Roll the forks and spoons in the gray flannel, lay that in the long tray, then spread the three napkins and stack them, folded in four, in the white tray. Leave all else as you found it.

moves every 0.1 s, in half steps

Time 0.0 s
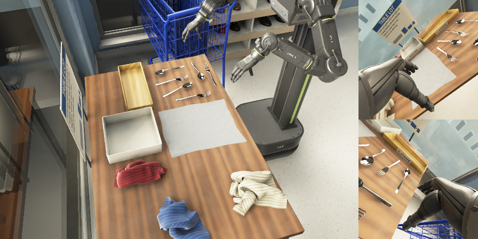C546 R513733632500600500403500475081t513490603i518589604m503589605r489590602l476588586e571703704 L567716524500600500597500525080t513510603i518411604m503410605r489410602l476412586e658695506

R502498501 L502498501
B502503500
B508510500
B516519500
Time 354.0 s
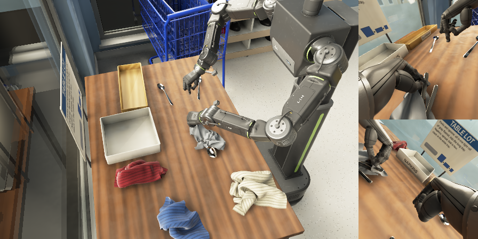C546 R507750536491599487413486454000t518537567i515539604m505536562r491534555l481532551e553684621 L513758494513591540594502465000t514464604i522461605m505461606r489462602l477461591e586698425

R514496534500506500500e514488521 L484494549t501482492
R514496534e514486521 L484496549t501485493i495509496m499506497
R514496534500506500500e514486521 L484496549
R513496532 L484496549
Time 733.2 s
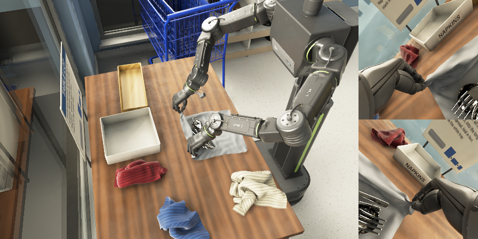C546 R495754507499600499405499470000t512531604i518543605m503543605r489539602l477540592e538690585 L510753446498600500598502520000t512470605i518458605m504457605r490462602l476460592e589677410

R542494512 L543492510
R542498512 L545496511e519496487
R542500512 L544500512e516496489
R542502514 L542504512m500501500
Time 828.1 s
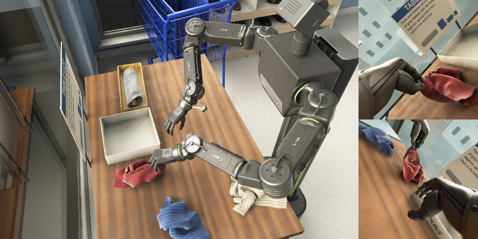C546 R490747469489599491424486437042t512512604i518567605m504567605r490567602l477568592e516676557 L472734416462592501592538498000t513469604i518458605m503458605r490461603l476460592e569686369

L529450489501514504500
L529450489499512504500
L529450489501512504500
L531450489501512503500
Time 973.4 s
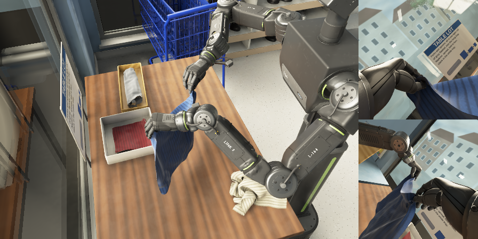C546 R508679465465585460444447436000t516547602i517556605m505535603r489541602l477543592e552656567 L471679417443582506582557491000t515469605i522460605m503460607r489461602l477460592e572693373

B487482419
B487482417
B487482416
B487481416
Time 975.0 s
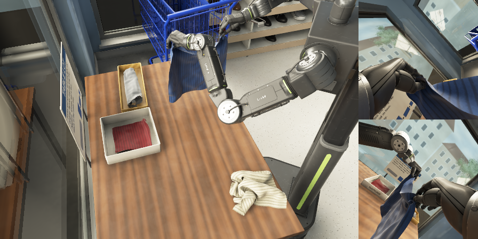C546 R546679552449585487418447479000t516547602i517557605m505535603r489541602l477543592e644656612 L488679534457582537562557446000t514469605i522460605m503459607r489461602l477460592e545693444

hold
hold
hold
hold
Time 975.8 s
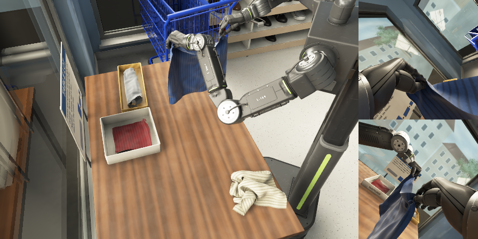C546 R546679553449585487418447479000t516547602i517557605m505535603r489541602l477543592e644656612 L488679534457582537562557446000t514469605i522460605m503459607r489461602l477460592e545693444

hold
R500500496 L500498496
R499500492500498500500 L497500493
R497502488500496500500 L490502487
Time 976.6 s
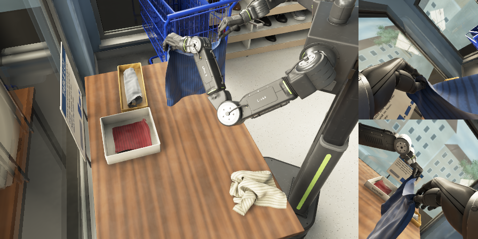C546 R544680549450585486418448476000t516547602i517557605m505535603r489541602l477543592e642656612 L484680531457582537562557446000t514469605i522460605m503459607r489461602l477460592e545692441

R495504476499492498500 L480504478
R495504476500492500500 L480504478
R495504476500492500500 L480504478
R493504477502492499500 L480504478
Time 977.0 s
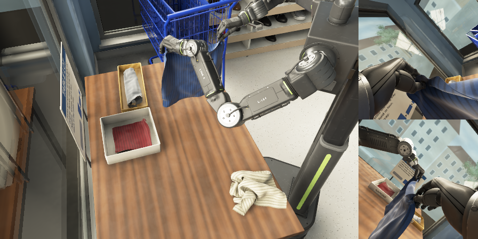C546 R543681545451586483419448472000t516547602i517557605m505535603r489541602l477543592e638657611 L481680528457582537562557446000t514469605i522460605m503459607r489461602l477460592e545692439

R494504479 L480504478500498500500
R494504479502494499500 L480504478
R496504478499492498500 L480504478
R496504478499492498500 L480504478
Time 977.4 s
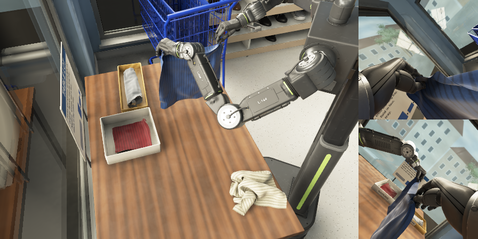C546 R542682542453586482420449469000t516547602i517557605m505535603r489541602l477543592e635657611 L477681524456582537562557446000t514469605i522460605m503459607r489461602l477460592e544691436

R494504479499492498500 L480504478
R494504479500492500500 L481504480
R494504479 L481502480
R495502483500494500500 L485502484
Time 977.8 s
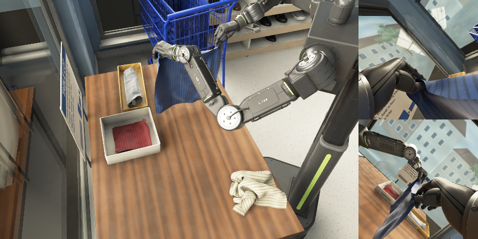C546 R540682539454586480421450466000t516547602i517557605m505535603r489541602l477543592e632657610 L474682521456582537562557446000t514469605i522460605m503459607r489461602l477460592e544690434

R499502487 L491502488
R500500494 L497500493
hold
hold
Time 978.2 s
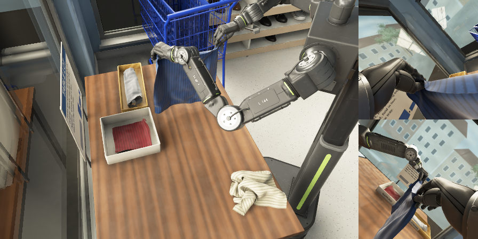C546 R540683538454586479421450464000t516547602i517557605m505535603r489541602l477543592e631658609 L472683520456582537562557447000t514469605i522460605m503459607r489461602l477460592e544690433

L502498499
hold
hold
hold
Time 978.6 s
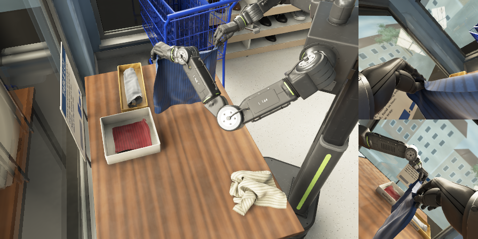C546 R540683538454586479421450464000t515548602i517557605m505535603r489541602l477543592e631658609 L472683520456582537562557447000t514469605i522460605m503459607r489461602l477460592e544690433

hold
R504498499
R504498500 L503498501
Rt500513493
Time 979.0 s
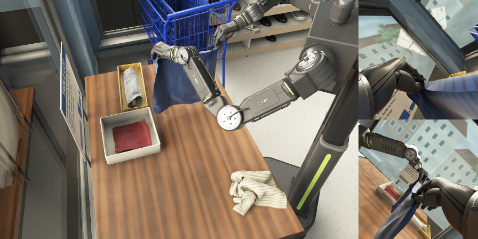C546 R540683538454586479421450464000t515548602i517557605m505535603r489541602l477543592e631658609 L472683520456582537562557447000t514469605i522460605m503459607r489461602l477460592e544690433

hold
hold
hold
hold
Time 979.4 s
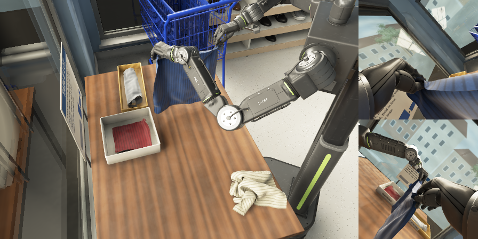C546 R540683538454586479421450464000t515548602i517557605m505534603r489541602l477543592e631658610 L472683520456582537562557447000t514469605i522460605m503459607r489461602l477460592e544690434

hold
hold
hold
hold
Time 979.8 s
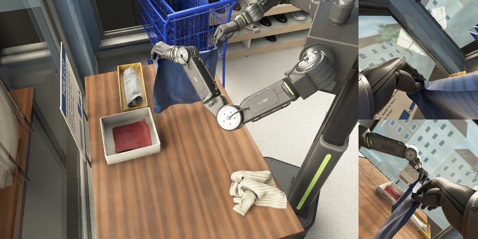C546 R540683538454586479421450464000t515548602i517557605m505534603r489541602l477543592e631658610 L472683520456582537562557447000t514469605i522460605m503459607r489461602l477460592e544690434

hold
hold
hold
hold
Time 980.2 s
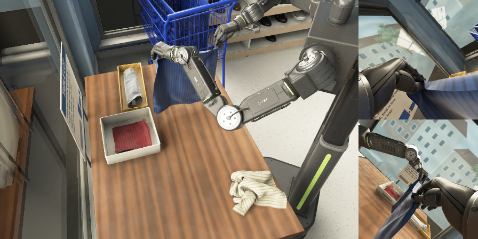C546 R540683538454586479421450464000t515548602i517557605m505534603r489541602l477543592e631658610 L472683520456582537562557447000t514469605i522460605m503459607r489461602l477460592e544690434

hold
hold
hold
hold
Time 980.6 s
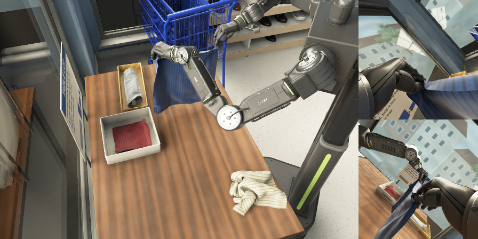C546 R540683538454586479421450464000t515548602i517557605m505534603r489541602l477543592e631658610 L472683520456582537562557447000t514469605i522460605m503459607r489461602l477460592e544690434

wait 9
R503504497502498499500 L503502497
R503508497 L502508495
R504518494501496497500 L501518493
R503526492501494497500 L503526490
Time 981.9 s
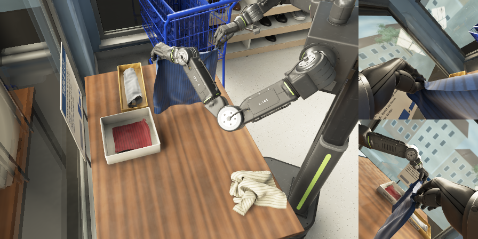C546 R540684538455587479421450463000t515548602i517557605m505534603r489541602l477543592e631658609 L472684520456582537562557446000t514469605i522460605m503459607r489461602l477460592e544690433

R504532490502490495500 L502532488
R507536484502490495500 L502534484
R508534477503488497500 L506536476
R512534470503490497500 L509532468499500498500
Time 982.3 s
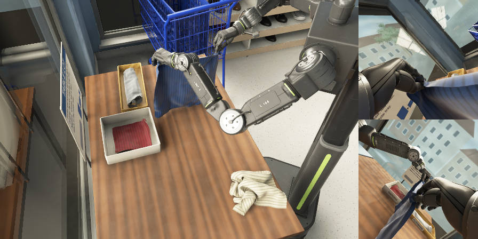C546 R541690536458588478422453458000t515548602i517557605m505534603r489541602l477543592e629659609 L472690518456582537562557446000t514469605i522460605m503459607r489461602l477460592e546693431

R512532461503488497500e477510490 L512530461
R515530455502488495500e474510489 L513528456499500496500
R513528452503488497500e471510488 L513530452497500497500
R515528451503488497500 L513530452497500497500
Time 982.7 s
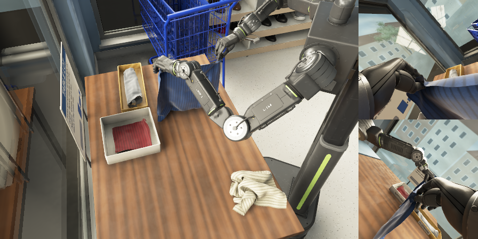C546 R543695529462589476424455452000t515548602i517557605m505534603r489541602l477543592e626661607 L474695511458583536563556446000t514469605i522460605m503459607r489461602l477460592e549694424

R515528451503488497500 L513530452497500497500
R515530451502490495500 L515530451497500497500
R515534451502492495500 L515532451496500495500
R515536451 L515536451496500495500
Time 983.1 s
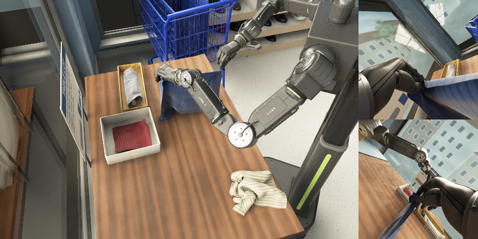C546 R545700521466591476426458447000t515548602i517558605m505534603r489541602l477543592e621665604 L476700503459584535564554445000t514469605i522460605m503459607r489461602l477460592e552695416

R515542451503498497500 L513542452496500495500
R515544451503500497500 L513546452496500495500
R517546450502502495500 L513546452496500495500
R517546450502502495500 L515546451
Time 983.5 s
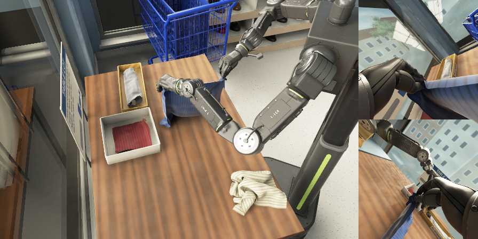C546 R547708512468592477426460446000t515548602i517558605m505534603r489541602l477543592e617673600 L478708495462586533566550444000t514469605i522460605m503459607r489461602l477460592e556694409

R517546450502504495500 L515546451496500495500
R516546453 L516546453496500495500
R516548453503504497500e481544462 L514546454496500495500
R516548453503502497500 L514548454496500495500
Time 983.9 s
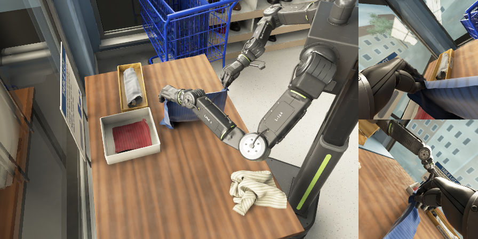C546 R549716504470593479424463447000t515548602i517558605m505534603r489541602l477543592e614681593 L480716486464588531567548443000t514469605i522460605m503459607r489461602l477460592e560693403

R515548451505502496500 L514548454496500495500
R515546451503502497500 L515548451496500495500
R516546453502502495500 L515546451496500495500
R518546452502502495500 L515546451
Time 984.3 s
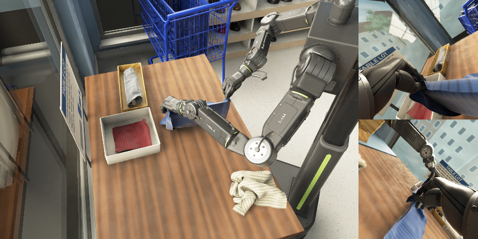C546 R551724496472594481422466448000t515548602i517558605m505534603r489541602l477543592e611688586 L482724478466590529568545442000t514469605i522460605m503459607r489461602l477460592e563692397

R516546453503502497500 L514546454496500495500
R516546453503502497500 L514546454496500495500
R516548453503504497500 L514546454494500496500
R516548453502504495500 L516546453494500496500
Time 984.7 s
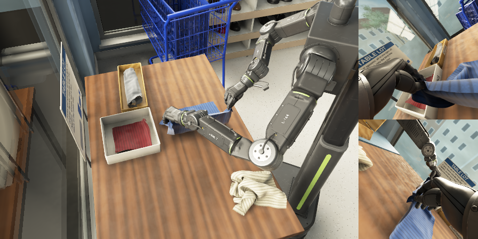C546 R553732488474595483420469448000t515548602i517558605m505534603r489541602l477543592e610695579 L484732470469591527569542441000t514469605i522460605m503459607r489461602l477460592e566689392

R518548452502504495500e493532451 L516546453496500495500
R516546453505502496500 L516546453496500495500
R516546453505502496500 L514546454
R516546453503502497500 L514548454496498495500
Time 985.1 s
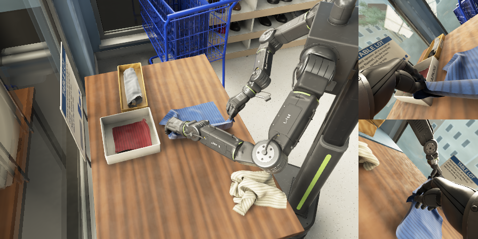C546 R555739481476596485419472449000t515548602i517558605m505534603r489541602l477543592e609700570 L486739463471592525570539440000t514469605i522460605m503459607r489461602l477460592e568687389

R516548453502502495500 L514546454496498495500
R516546453503502497500 L516546453496500495500
R516548453503502497500 L516546453494500496500
R516546453503502497500 L514546454
